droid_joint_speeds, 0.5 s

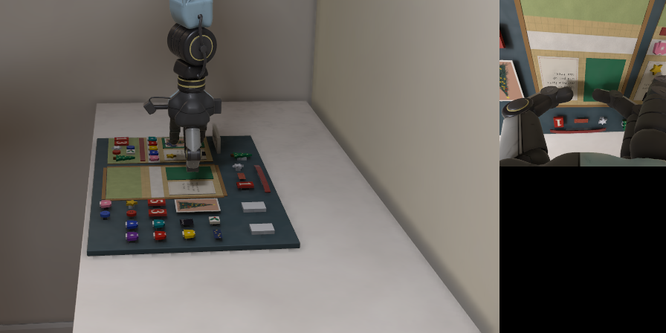R joints -13 74 4 102 -2 2 -67, 603 179 904, 1 7 -100, 12 99 7, 31, tips 0 -28 158, 30 122 160, 0 26 160, -30 123 158. Torso joints 902. Camera 249 -1532 1542, 26 90 -34, 96 -27 3

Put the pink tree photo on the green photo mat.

[0.19, -0.02, -0.05, 0.11, -0.12, -0.05, -0.08, 0.62, 0.000, -0.016, 0.014, 0.000, 0.000, 0.000, 0.000, 0.018, 0.015, 0.000, 0.000, 0.000, 0.000]
